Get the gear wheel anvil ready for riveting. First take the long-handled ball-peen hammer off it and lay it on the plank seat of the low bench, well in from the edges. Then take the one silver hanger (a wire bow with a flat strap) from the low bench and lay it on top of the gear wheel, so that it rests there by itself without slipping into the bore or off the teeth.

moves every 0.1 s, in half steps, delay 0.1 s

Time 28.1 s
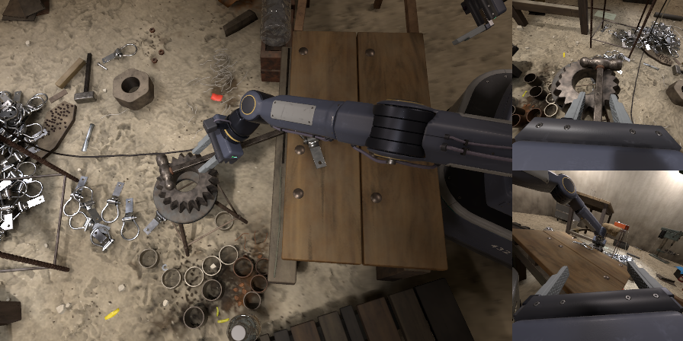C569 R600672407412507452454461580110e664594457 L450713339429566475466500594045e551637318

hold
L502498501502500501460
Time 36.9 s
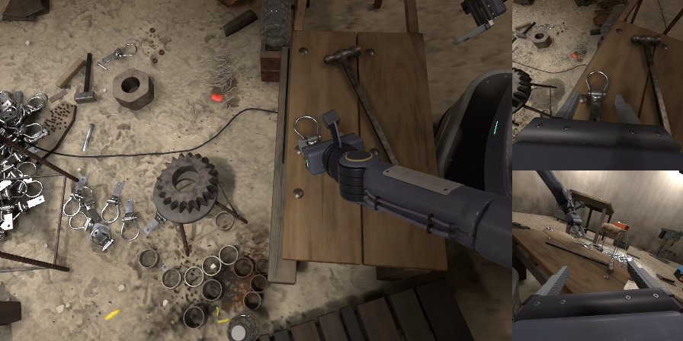C569 R600672407412507452454461580110e664594456 L523685339482573566596500527066e577592258

hold
hold
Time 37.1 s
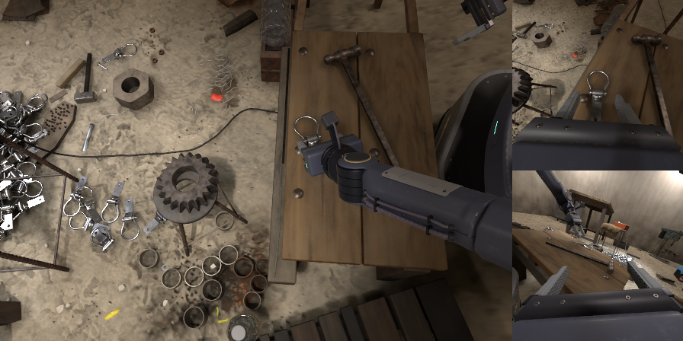C569 R600672407412507452454461580110e664594456 L523686339482573566596500527066e577592258

hold
hold
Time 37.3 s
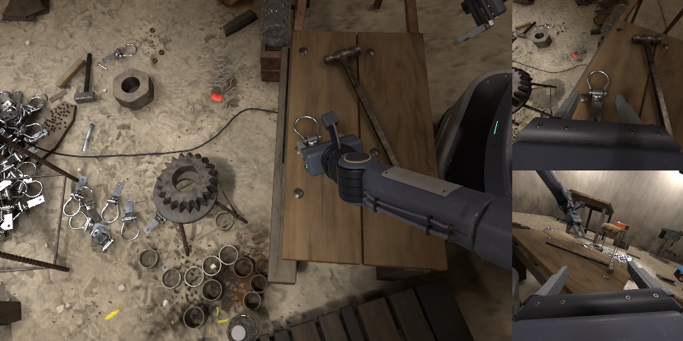C569 R600672407412507452454461580110e664594456 L523686339482573566596500527069e577592258

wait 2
L500508512500500500496
L496518521500500500492
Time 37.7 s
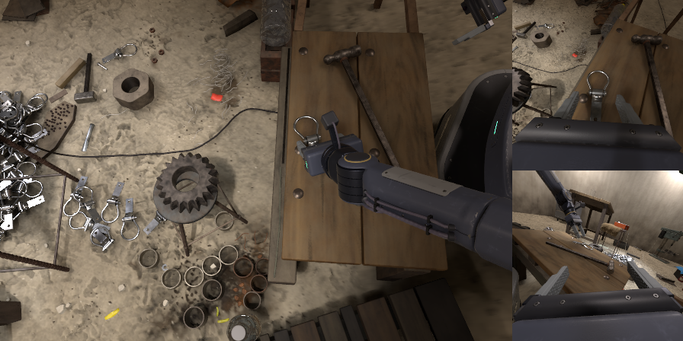C569 R600672407412507452454461580110e664594456 L523686339482573566596500527069e577592258

L493532529
L495540530500500500490
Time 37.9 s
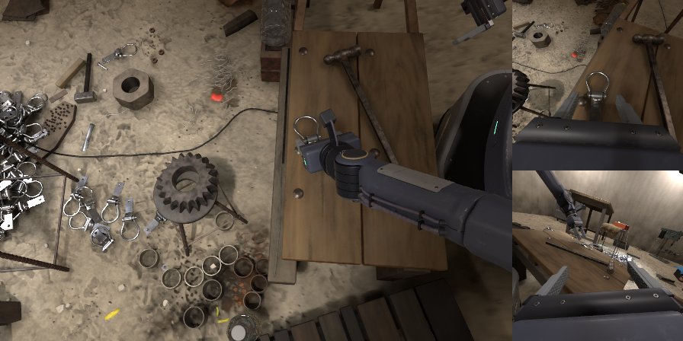C569 R600672407412507452454461580110e664594456 L522688342482573566596500527069e575594260

L497538519
L499530509
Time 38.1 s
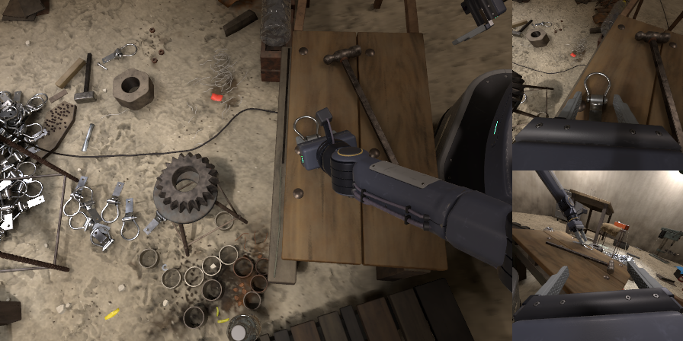C569 R600672407412507452454461580110e664594456 L522693345482573566596499527059e571597262

L499516502
hold
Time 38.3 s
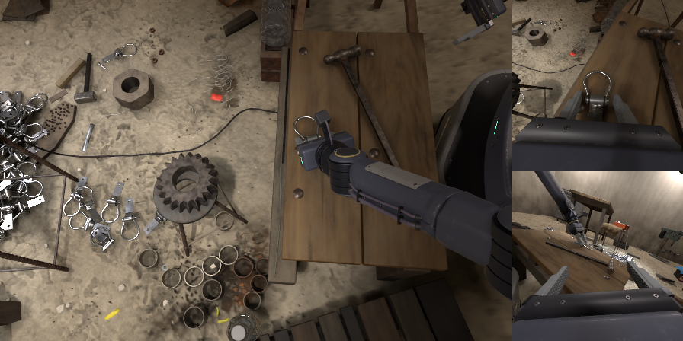C569 R600672407412507452454461580110e664594456 L522696345482573566596499527059e569600262

hold
L503498499499500502460
L503498499499500502460
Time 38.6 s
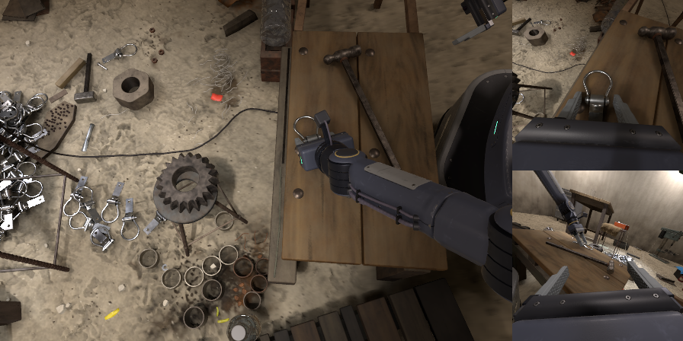C569 R600672407412507452454461580110e664594456 L522696346482573566596500527059e568600262

L500498500500500500460
hold
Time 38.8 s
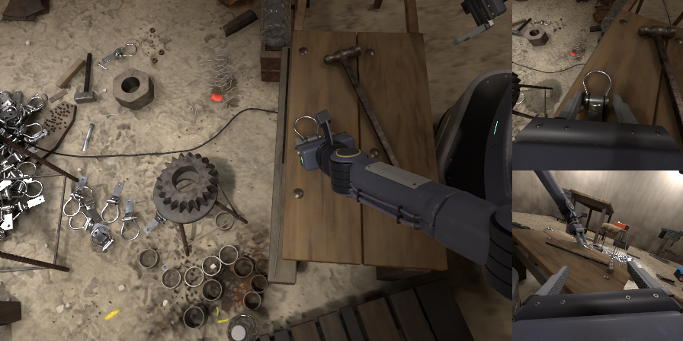C569 R600672407412507452454461580110e664594457 L522696345481573565596500527059e569600262

L500498500500500500460
L502498501500500500490
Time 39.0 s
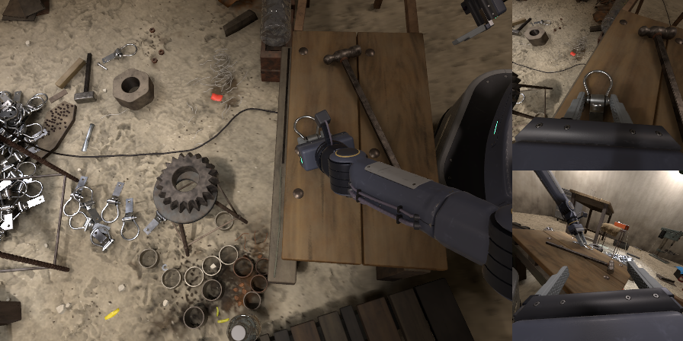C569 R600672407412507452454461580110e664594456 L522696345482573565596500527045e569600262

L502498501500500500490
L500498500502500501490
hold
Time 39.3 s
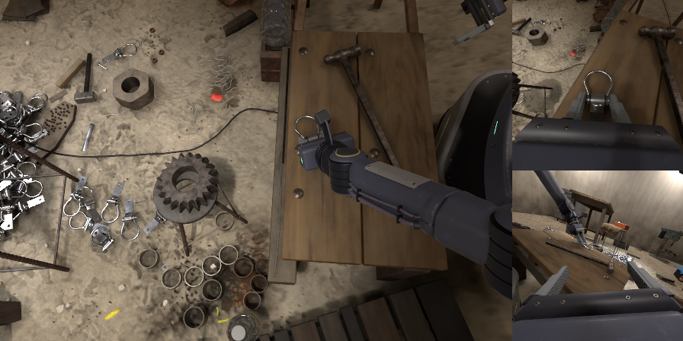C569 R600672407412507452454461580110e664594456 L522696346482573565596500527044e569600262

L501498498500500500500
hold
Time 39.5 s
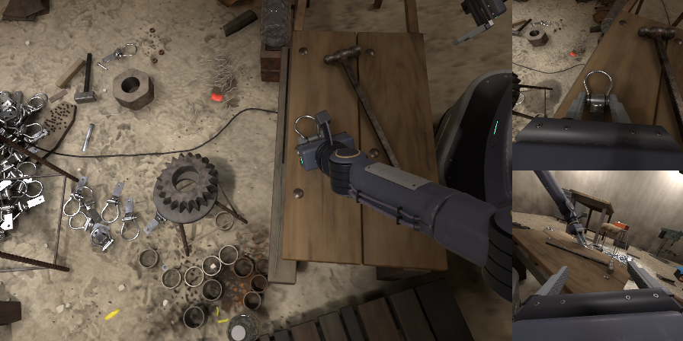C569 R600672407412507452454461580110e664594456 L522696346482573566596500527044e569601262

hold
hold
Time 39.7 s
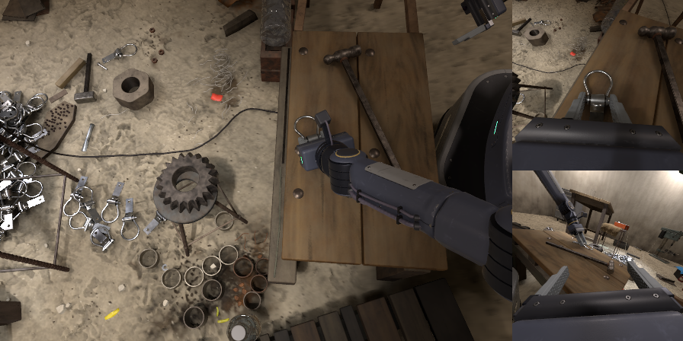C569 R600672407412507452454461580110e664594456 L522696345482573566596500527044e569600262

L500486500
L500472500
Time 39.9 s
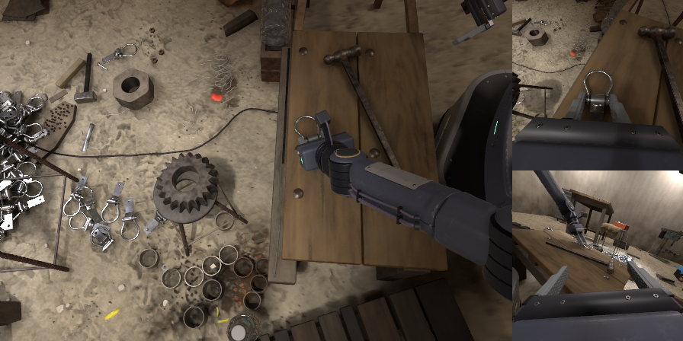C569 R600672407412507452454461580110e664594456 L522696345482573566596500527044e569600262

L503452495
L505438489
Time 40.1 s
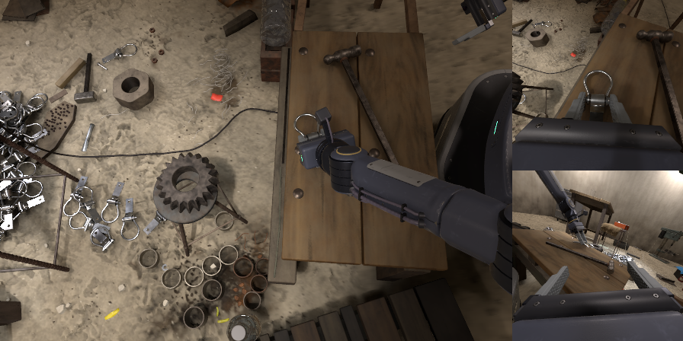C569 R600672407412507452454461580110e664594456 L522693345482573566596500527044e570598262

L506434480
L509436475
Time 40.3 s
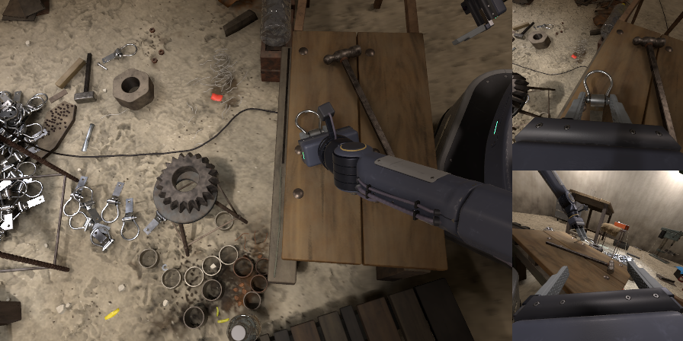C569 R600672407412507452454461580110e664594456 L522686344482573566596500527044e573593262

L507452478
L505468484
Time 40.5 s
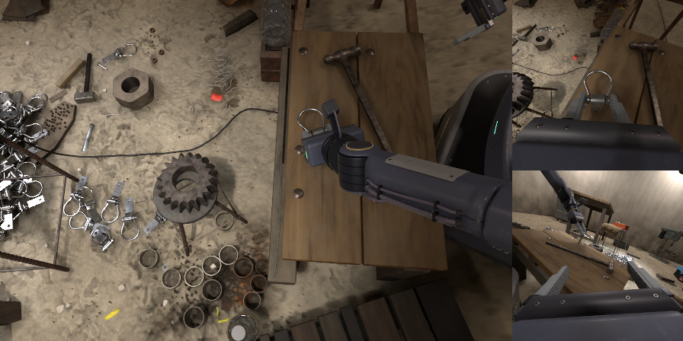C569 R600672407412507452454461580110e664594456 L523679341482573565596500527044e578588262

L503482492
hold
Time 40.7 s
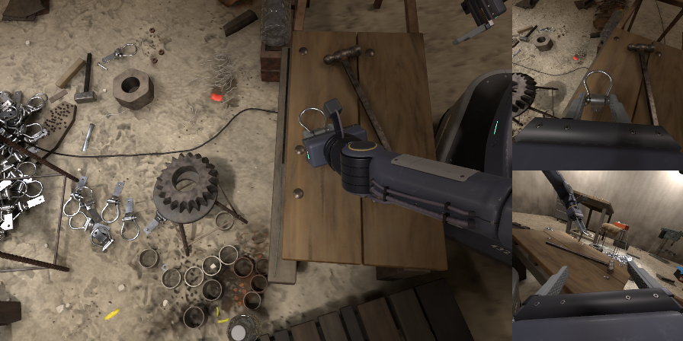C569 R600672407412507452454461580110e664594457 L524677339482573566596500527044e581586261

hold
hold
L487498494500496500500e495508492
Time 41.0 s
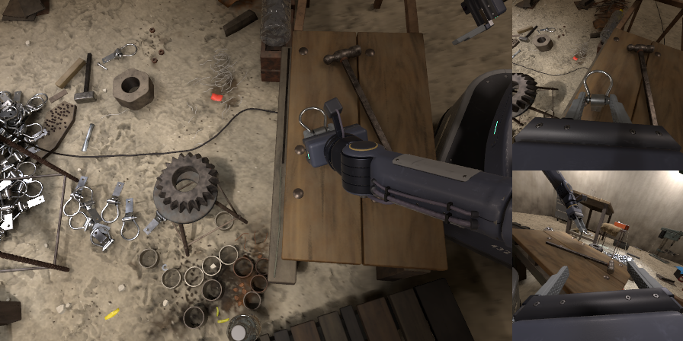C569 R600672407412507452454461580110e664594456 L523676339482573566596500527044e581585261

L473498487502494501500e492512495
L452498479502490501500e488514500
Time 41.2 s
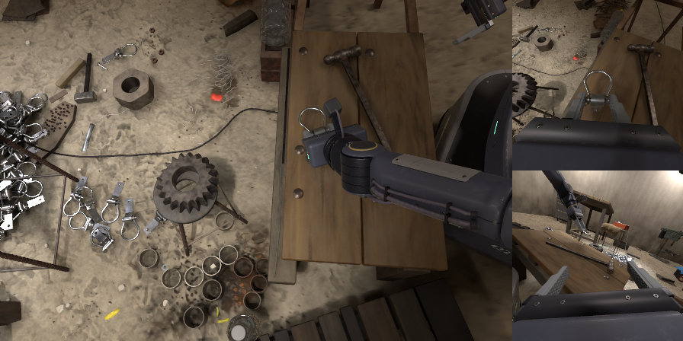C569 R600672407412507452454461580110e664594457 L522676339481573565596500528044e581586261

L433498474500486500500e483516504
L415498465500480500500
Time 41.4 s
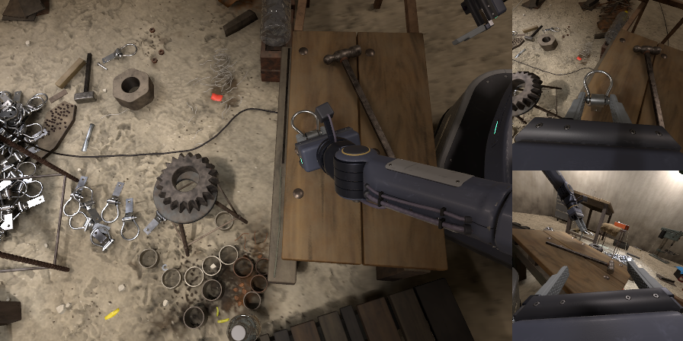C569 R600672407412507452454461580110e664594457 L518677337479573565595500531044e580587260

L406502462502478501500
L403514460502478501500
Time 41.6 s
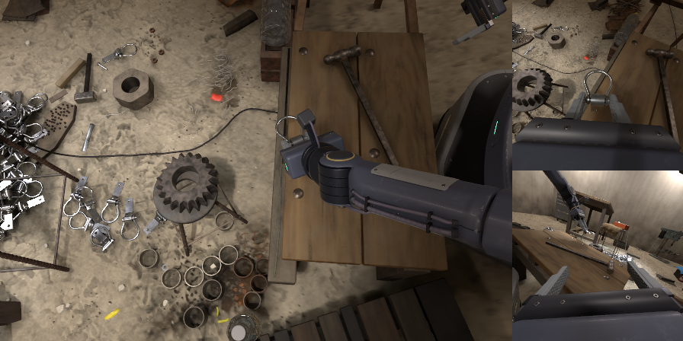C569 R600672407412507452454461580110e664594456 L509677334475573563593500537044e577589261

L408526463501480503500
L415538465501480503500
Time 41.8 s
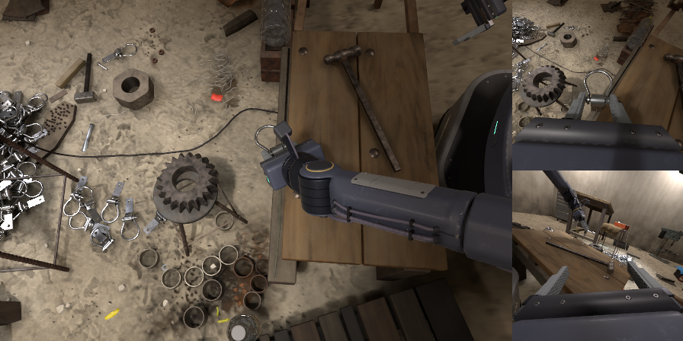C569 R600672407412507452454461580110e664594456 L498678329470573562589499545044e574593262

L422548467501482503500
L428556468500484500500
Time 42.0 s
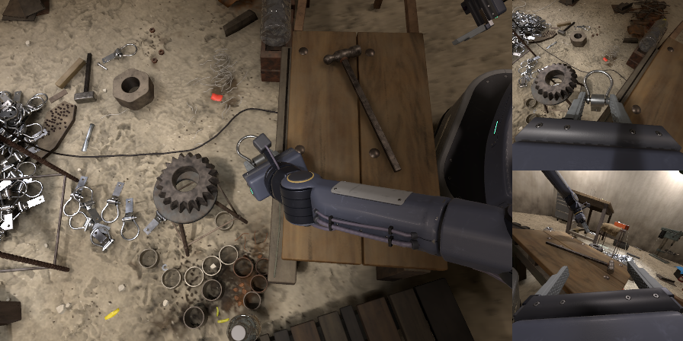C569 R600672407412507452454461580110e664594456 L488682325465572559586500551044e569598263

L430560472500484500500
L432556481501484503500
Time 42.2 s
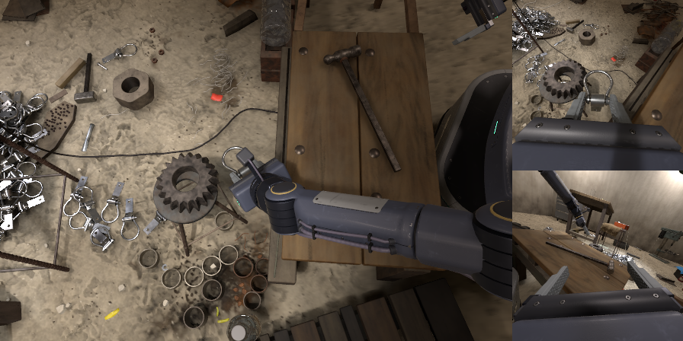C569 R600672407412507452454461580110e664594456 L482687323462572558584500555044e565605264

L433550486501486503500
L439538506499488502500
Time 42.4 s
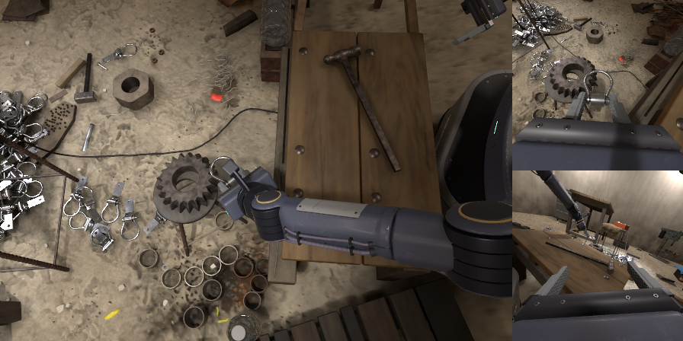C569 R600672407412507452454461580110e664594456 L474694320459572556580499560044e561612267

L447526528499490502500
L455516540
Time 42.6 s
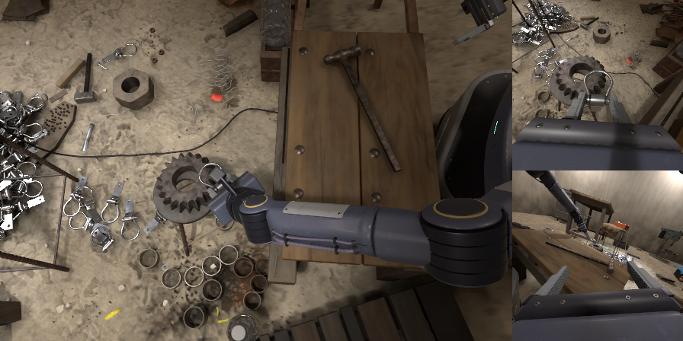C569 R600672407412507452454461580110e664594456 L466700320456572553577500564044e557618271

L463510540502496501500
L467506541
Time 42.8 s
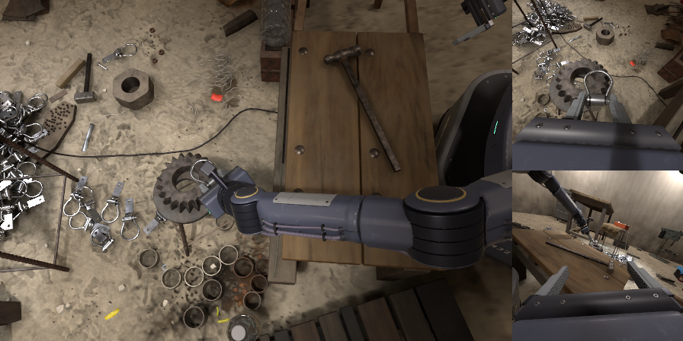C569 R600672407412507452454461580110e664594456 L460702324454572552575500566044e554622276

L470508536
L478516527
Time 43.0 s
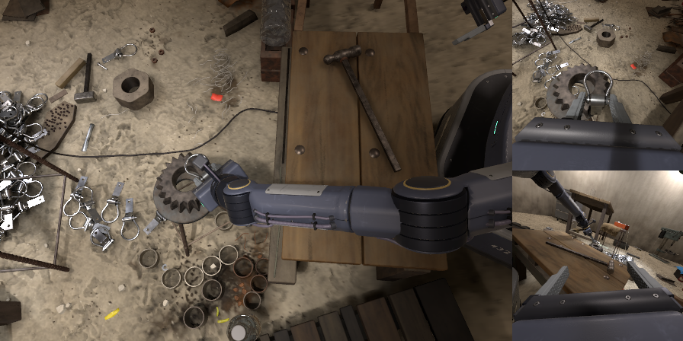C569 R600672407412507452454461580110e664594456 L457703328454572552574499567044e552626281

L485526516
L494530506
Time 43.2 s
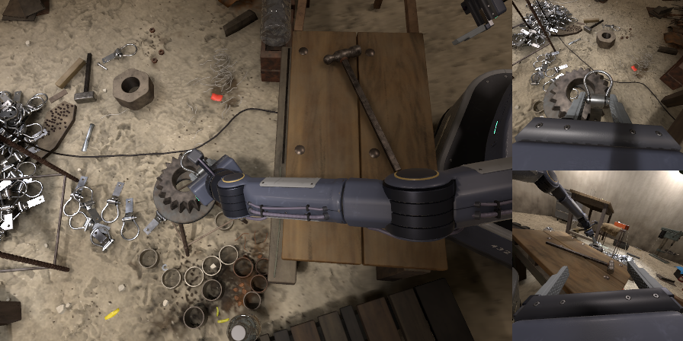C569 R600672407412507452454461580110e664594456 L454704331454572552574499567044e551630285

L499530502
L501526498
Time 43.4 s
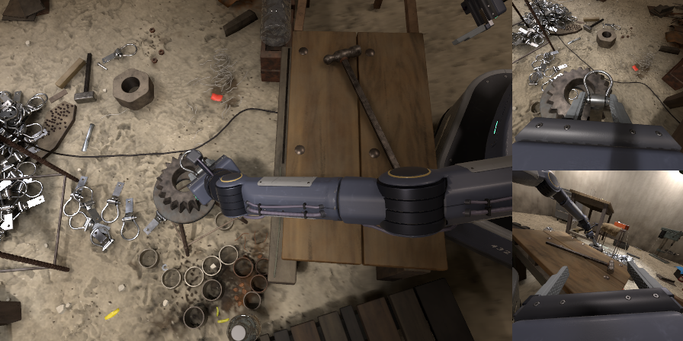C569 R600672407412507452454461580110e664594456 L453709332454572552575499567044e550634287

L501522498
L501514498
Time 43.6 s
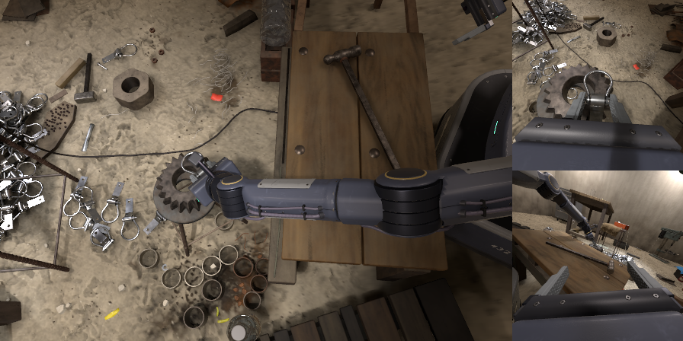C569 R600672407412507452454461580110e664594456 L453712332454572552574500567044e550637287

hold
hold
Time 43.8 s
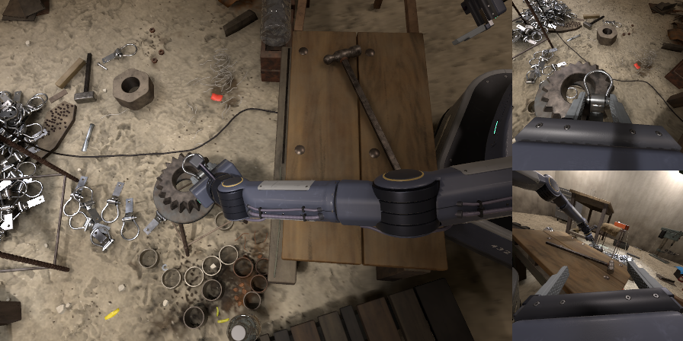C569 R600672407412507452454461580110e664594456 L453714332453571552574500567044e550639288

hold
hold
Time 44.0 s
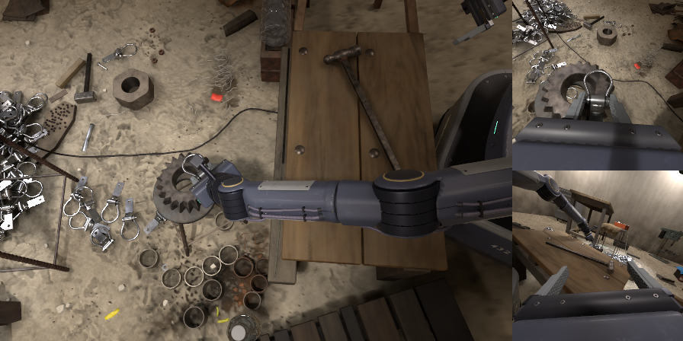C569 R600672407412507452454461580110e664594457 L453714332453571552574500567044e550639288

L502500501498500499519
hold
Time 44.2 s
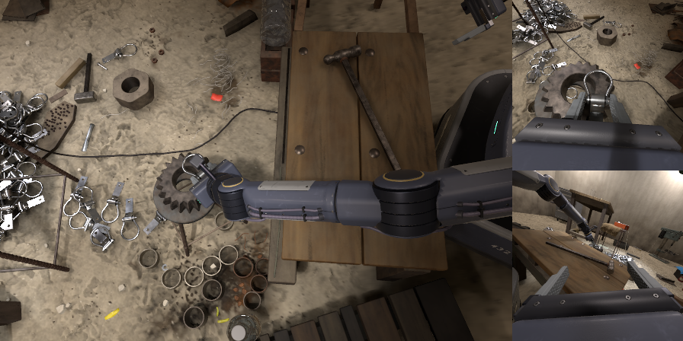C569 R600672407412507452454461580110e664594457 L453714332453571552574500567044e550639288

hold
hold
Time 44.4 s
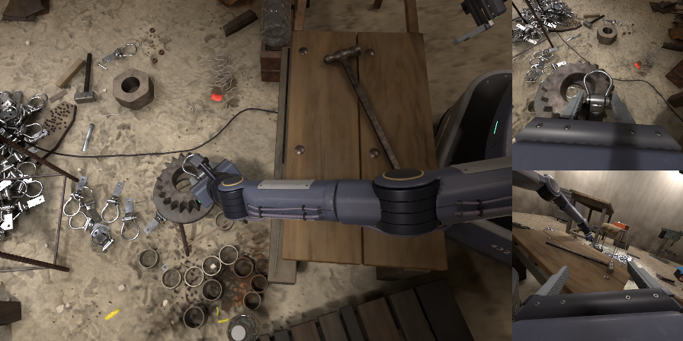C569 R600672407412507452454461580110e664594457 L453714332454572552574500567060e550638288

hold
L501496498
L501490498
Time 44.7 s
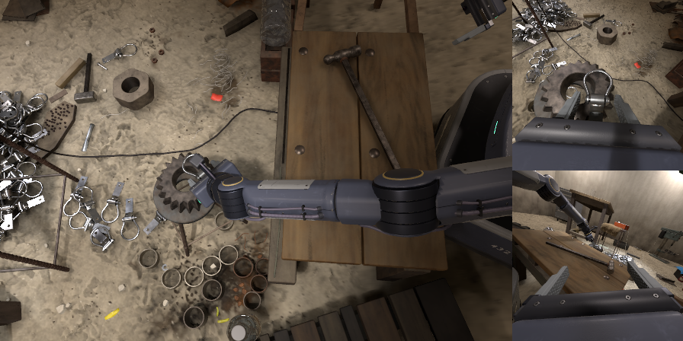C569 R600672407412507452454461580110e664594456 L453714332454572552574500567063e550639288

L502478497
L509462494500500500506e504468479
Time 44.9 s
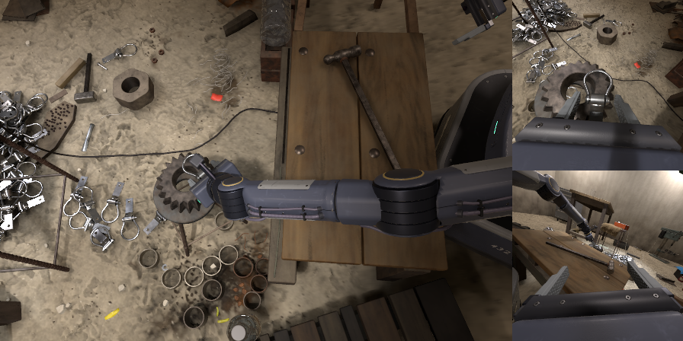C569 R600672407412507452454461580110e664594456 L453714332454572552574500567063e550638288

L516446489
L525432483502500501525
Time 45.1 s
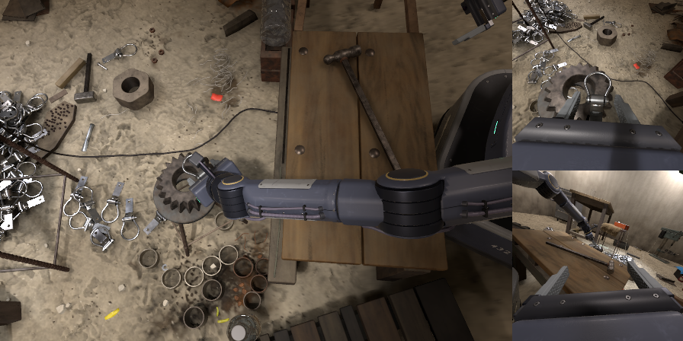C569 R600672407412507452454461580110e664594457 L454710331454572552574500567063e550634286

L539424475
L546426472500500500520
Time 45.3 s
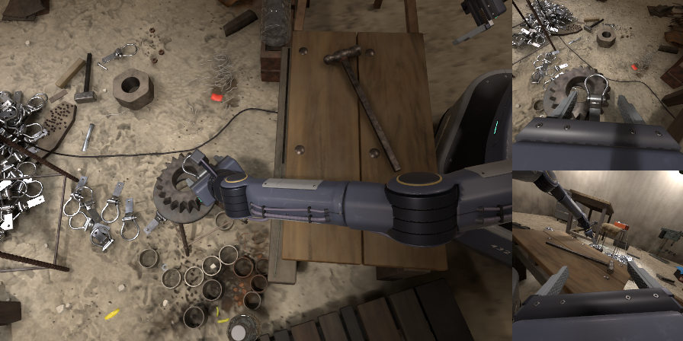C569 R600672407412507452454461580110e664594457 L456703330453572552574500567083e552627282

L547434475
L539452480500500500508
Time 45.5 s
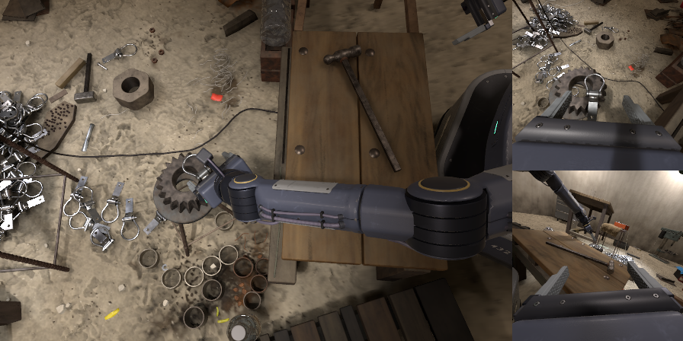C569 R600672407412507452454461580110e664594457 L460697327453572552574500567095e555616276

L526464486
L514480492
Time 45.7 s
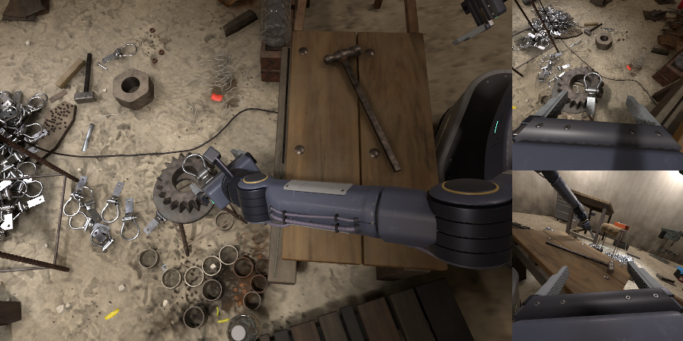C569 R600672407412507452454461580110e664594457 L466689324453572551574500567110e559610273

L507490497
hold
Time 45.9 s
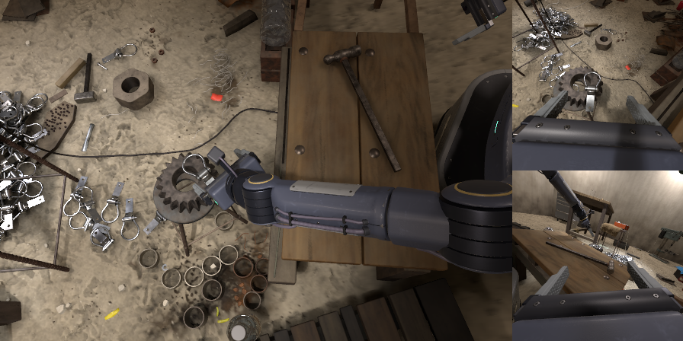C569 R600672407412507452454461580110e664594457 L467687323453572551574500567110e560607272

hold
hold
